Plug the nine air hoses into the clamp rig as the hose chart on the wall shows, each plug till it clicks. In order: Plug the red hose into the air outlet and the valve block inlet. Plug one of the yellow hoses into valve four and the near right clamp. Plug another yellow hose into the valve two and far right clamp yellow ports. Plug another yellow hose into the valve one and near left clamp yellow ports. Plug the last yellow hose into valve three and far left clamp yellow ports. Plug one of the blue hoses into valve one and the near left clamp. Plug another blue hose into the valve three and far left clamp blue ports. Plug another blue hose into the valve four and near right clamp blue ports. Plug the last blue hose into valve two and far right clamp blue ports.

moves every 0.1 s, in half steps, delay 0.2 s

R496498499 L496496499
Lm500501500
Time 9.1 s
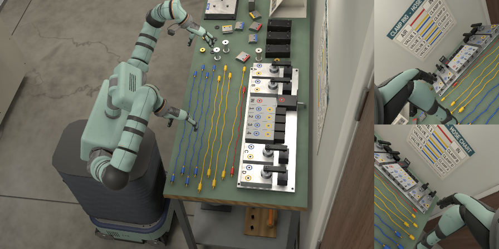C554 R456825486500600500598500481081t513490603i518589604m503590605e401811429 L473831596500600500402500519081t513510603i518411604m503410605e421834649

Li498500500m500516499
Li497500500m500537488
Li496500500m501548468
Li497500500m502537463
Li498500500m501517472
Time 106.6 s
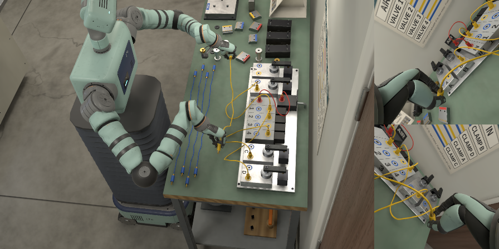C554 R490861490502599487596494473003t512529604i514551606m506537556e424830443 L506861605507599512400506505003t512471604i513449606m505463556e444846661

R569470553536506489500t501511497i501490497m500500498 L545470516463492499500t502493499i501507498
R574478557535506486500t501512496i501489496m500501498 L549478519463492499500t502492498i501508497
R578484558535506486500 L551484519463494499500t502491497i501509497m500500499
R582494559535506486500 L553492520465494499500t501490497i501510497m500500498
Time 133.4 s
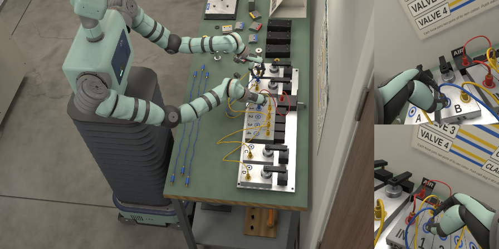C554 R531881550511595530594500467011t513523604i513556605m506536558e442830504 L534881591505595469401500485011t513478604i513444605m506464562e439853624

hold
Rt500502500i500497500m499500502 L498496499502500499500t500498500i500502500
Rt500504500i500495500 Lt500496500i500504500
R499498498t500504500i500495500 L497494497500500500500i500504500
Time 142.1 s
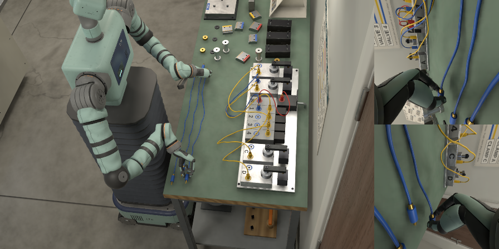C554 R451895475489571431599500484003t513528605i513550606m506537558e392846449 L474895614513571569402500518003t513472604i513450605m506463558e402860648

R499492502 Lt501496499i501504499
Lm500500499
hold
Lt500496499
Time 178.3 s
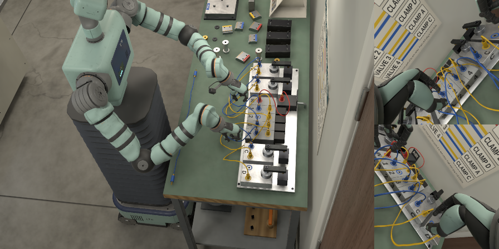C554 R496864493498599489600502496011t512523604i513556605m505536562e414847465 L508864548502599511403500524011t513477604i513444605m505464562e458835618

R424508489470506505500 L435508582530496495500e470530544
R424512489472504503500 L437510583530498495500e466530545
R425514487474504504500 L437514585528498497500e458534543
R425518485474504504500 L439516583526496496500e449534545
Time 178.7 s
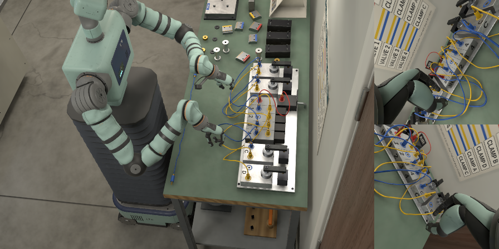C554 R480866489496595468600502492011t512523604i513556605m505536562e404852464 L495866567507595532402500522011t513477604i513444605m505464562e451842628

R425520485476504504500 L439520583524496496500e444532547
R426522483479504503500 L439524581523496498500e443526551
R428528483479504503500 L439528583521498497500
R428530483481504503500 L441528584519498497500
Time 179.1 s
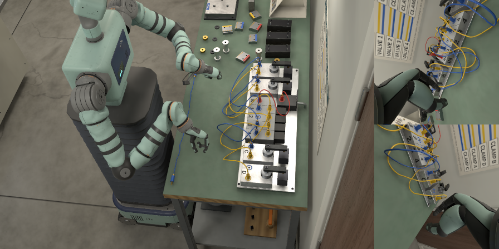C554 R464870485493588452599501489011t512523604i513556605m505536562e392855462 L482870585509588547402499520011t513477604i513444605m505464562e440848640

R428530481483504502500 L443530582519498499500
R430532482483504502500e445494480 L443534582519496499500e454490565
R434534483483504502500e452490479 L444536578519496497500e461480564
R442534485485504502500 L451536570517498498500
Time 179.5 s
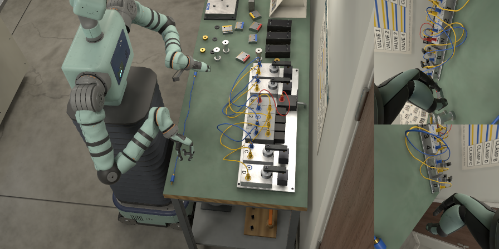C554 R448877481491580441599501486011t512523604i513556605m505536562e378855458 L470877604511580558402500518011t513477604i513444605m505464562e429847655

R450534487487502503500 L458536557513498499500
R461540490489502501500 L468540545511498499500
R471546492489502501500 L477546533511498499500
R485550496 L487548517508500500500
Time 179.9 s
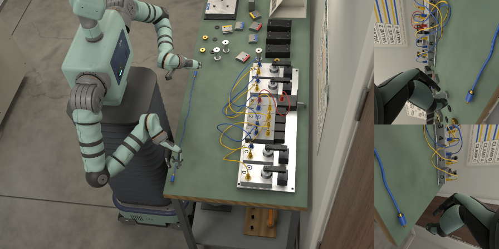C554 R437885478489574433599500484011t512523604i513556605m505536562e370853455 L461885617512574567402500517011t513477604i513444605m505464562e423843665

R496546499496502501500e509500498 L497546505504500499500e510502492
R500526500e511500499 L500528500
R502508501500500500500e502500499
hold
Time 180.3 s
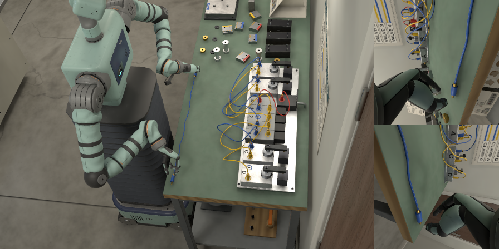C554 R435894477488570430599500483011t512523604i513556605m505536562e370853455 L460894619512571570401500517011t513477604i513444605m505464562e424843664

hold
hold
R498496499
L501498498
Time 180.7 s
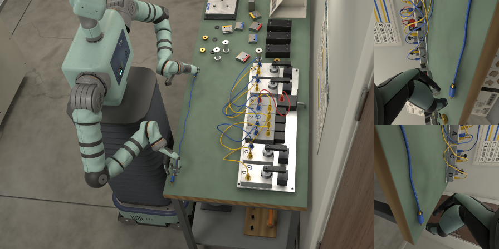C554 R436895477488571430599500483011t512523604i513556605m505536562e370853455 L459894619512571569401500517011t513477604i513444605m505464562e424843664

hold
L501498498
hold
L500498500
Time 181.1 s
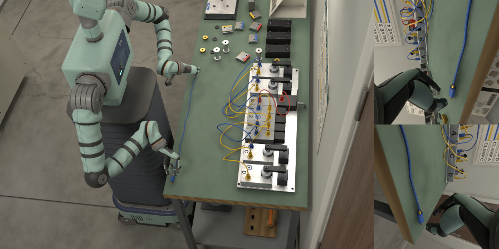C554 R436895477488571430599500483011t512523604i513556605m505536562e370853455 L460895619512571569401500517011t513477604i513444605m505464562e424843664

hold
R500504500 L500504500
R498516499500498500500 L498514499502502501500
R498522499 L498522501
R498522499500498500500 L498524499
R498522499 L500520500
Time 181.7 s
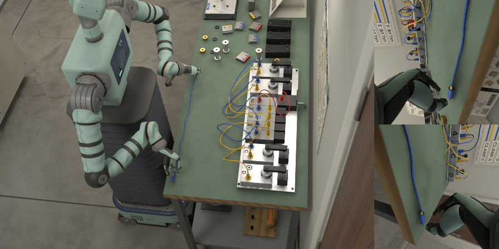C554 R435897477489571430599500484011t512523604i513556605m505536562e371853455 L460897619512570570402500518011t513477604i513444605m505464562e424844663

R498518499 L500516500
R500512500t500505500i500497500 L500512500t500495500i500505500
R500506500 L498506499
Rt500505500i500497500 L498502499i500505500
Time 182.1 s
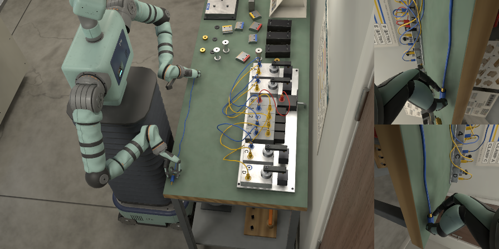C554 R435902477489570430599500485010t512523604i513556605m505536562e371853455 L460902619513570570402500518011t513477604i513444605m505464562e425844662

Rt501505500i500496500 Lt500496500i501507500
Lt500496500
Rt501505500i501495500 Lt500496500i501509499
Rt501501500i500498500 Lt500498499i501507498
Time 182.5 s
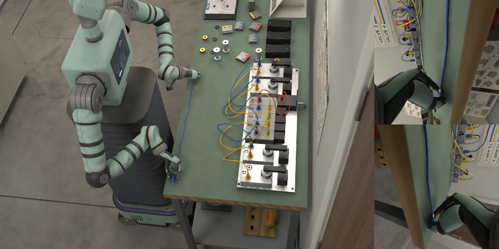C554 R435902477489570430599500485004t512528605i513554605m505536562e371853455 L460902619513570570402500518004t512472604i513447607m505464562e425844662

Rt501504498i501494498 Lt501494498i502511496m500500499
R499496502t501508497i501491497m500500498 L498498501t502490497i503514495m500500497
R499488502t502511496i502488496m500500497 L496488499t502490497i503515495e505496503
R499474504t501509497i501492497 L497476495t501489496m500500497
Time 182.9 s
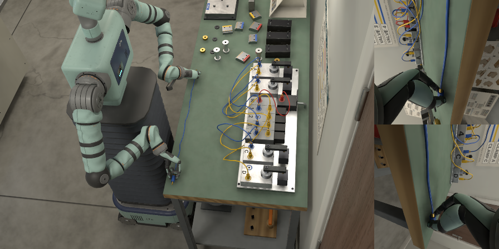C554 R435902477489570430599500485002t512529604i513553605m505536562e371853456 L460902619513570570402500518003t512471604i513449606m505463562e425844662

R498464506t501505499i501495499m500500497e498500499 L498464493t501492497i501509497m500500497
R500460508i501496499e499500502 L498460493t501495498i500506498
R500460508t501504499m500500497 L498460493t501494498m500500497
R500470506 L497470495
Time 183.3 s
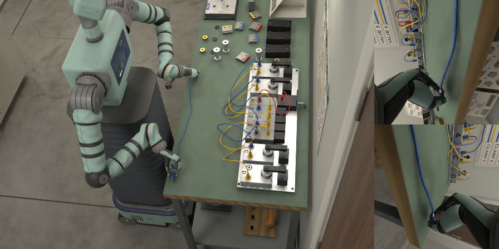C554 R436897478489571430599500485002t512530604i513552605m505536558e371853456 L459897618512571570402500518003t513472604i514451606m505463558e424844663

R499486502t500506498i500495498 L499486498t501492498i501507498
Rt500505499i500496499m500501499 Lt501494499i501506499
hold
Rt501504499
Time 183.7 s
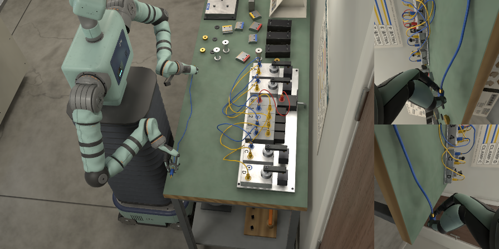C554 R436892479489571430599500485002t512530604i513552605m505536556e370854456 L459892617512571570402500518003t513472604i514450606m506463555e423845663

Li500507498m500500501
hold
R500498500
hold
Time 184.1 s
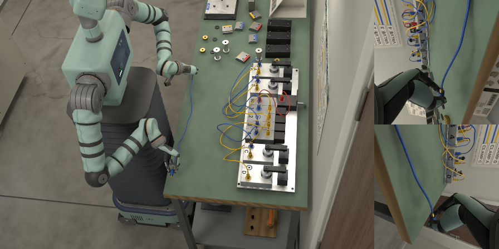C554 R436892479489571430599500485003t513530604i513552605m505537556e370854456 L459892617512570570402500518003t513473605i513450606m506463556e423845663

hold
R513484499509502498500 L509482488492500500500
R526466496516502494500 L523466477483500502500
R538452496525504492500 L536452466475498502500
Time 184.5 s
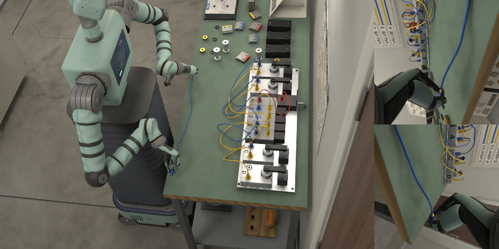C554 R437891479489572432599500484003t513530604i513552605m505537556e371854456 L460891616513572568402500518003t513473605i513450606m506463556e424844663

R547442496529506491500e521490485 L542442457468496502500e533486494
R551436495532506488500 L548436452466496504500e539482492
R553434495534504488500 L550434451464496503500e540484490
R553434495534504488500 L548436451462496503500e538484489
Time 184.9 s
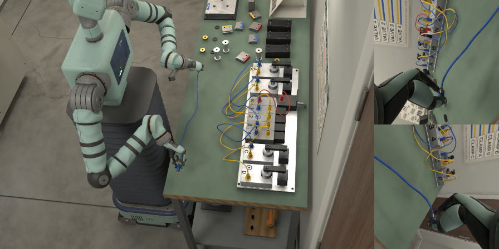C554 R447880479493586449598496480003t513530604i513552605m505537556e375851453 L469880607509586551401502515003t513473605i513450606m506463556e430841662

R551436495534506488500 L548436452465498501500
R553438495534506488500 L548438451465498501500
R557442496534506488500 L551444447464496503500t500493498
R559448495534506488500 L553448446464496503500t500491497i501508497m500500499
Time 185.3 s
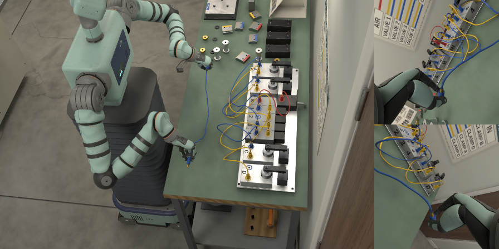C554 R459867478499597474597494475003t513530604i513552605m505537556e382851453 L480867595506596526401503512003t513473605i513450606m506463556e439838658

R561452495534506488500 L556452442463496501500t500490497i501509497
R565458498532506488500t500505498i501494498 L559458441463496501500t501490497i502510497m500499498
R568464499532506488500 L562464438463498501500t501489497i502511496
R572472500535506486500t500506498 L565474434463498501500t501488496i502512495m500499498
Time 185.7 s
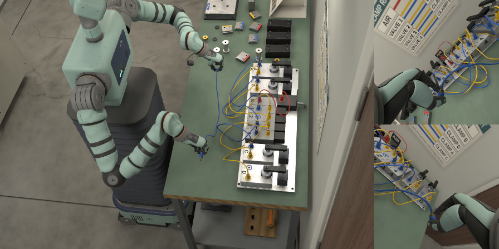C554 R473857478506600499595494469003t513530604i513552605m505537556e391849453 L493857581503600499400503508003t513472604i513450606m506463555e446836652

R574480501535506486500t500507498i501493498m500500499 L566480430465496501500
R576488501532506488500t500508498i501492498m500500498 L568488429465496501500i502512496
R576494501530506489500t501509497i501491497 L568496429467496502500m500500499
R578500504530506489500t502510497i502490497 L568502429467496500500
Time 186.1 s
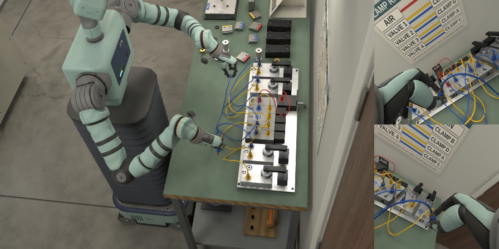C554 R491853479515596524593495463002t512530604i513552605m505537555e401848456 L507853564501596473400502505003t513472604i513451606m506462553e452836641

R578504504530506487500m500500499 L568506429467496500500
R574514503530506487500 L568514431467496500500
R569528504530506489500 L562528438467496500500
R549554502525506490500 L543554455469496498500
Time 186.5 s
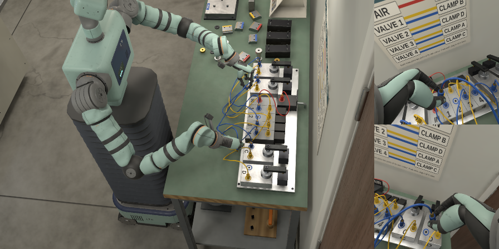C554 R508854480523586545591497458002t512530604i514551605m505537553e409847461 L523854547499587450400501502003t512472604i514450606m506462553e456836628

R524578502521506489500 L523578477473496499500
R508588502517504492500 L506590493480498499500e478526490
R498586501514504493500 L497588503484498498500
R492572498510502494500 L495574505488498499500t503489497
